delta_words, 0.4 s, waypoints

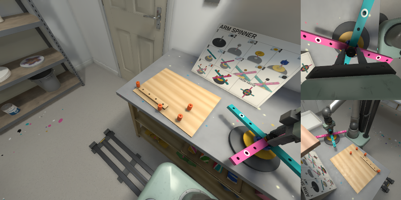R 425 380 136, 0 100 0, -68 0 -73, 35. Base. Camera 491, 0 78 62, 100 0 0

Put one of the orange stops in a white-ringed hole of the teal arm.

R up 9 away 1 tipaway 0 open 10 B500500500
